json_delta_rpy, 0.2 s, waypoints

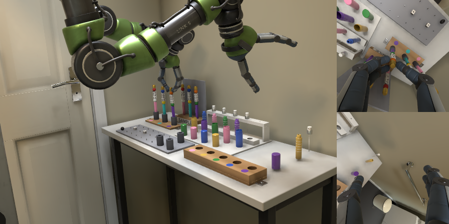R 578 -349 300, 78 -24 -58, 47 -39 79, 126, tips 0 -75 146, 12 74 147, -12 74 147. L 651 225 168, 1 -1 -100, -48 88 -1, 12, tips 0 15 145, 12 -15 147, -12 -14 146. Base. Camera -174 -952 416, 55 80 -24, 81 -58 -7

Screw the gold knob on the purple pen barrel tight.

{"right": {"position": {"x": -0.1, "y": 0.2, "z": 0.0}, "index": {"index_x": 0.0, "index_y": -0.1, "index_z": 0.0}, "middle": {"middle_x": 0.0, "middle_y": -0.1, "middle_z": 0.0}}, "left": {"position": {"x": -0.7, "y": 0.8, "z": 1.2}, "rotation": {"roll": 0.5, "pitch": 0.6, "yaw": 19.2}, "thumb": {"thumb_x": 0.0, "thumb_y": -0.2, "thumb_z": 0.0}, "index": {"index_x": 0.0, "index_y": 0.0, "index_z": -0.2}, "middle": {"middle_x": 0.0, "middle_y": -0.4, "middle_z": 0.0}}, "base": {"forward": 0.0, "left": 0.1, "turn_left": 0.0}}
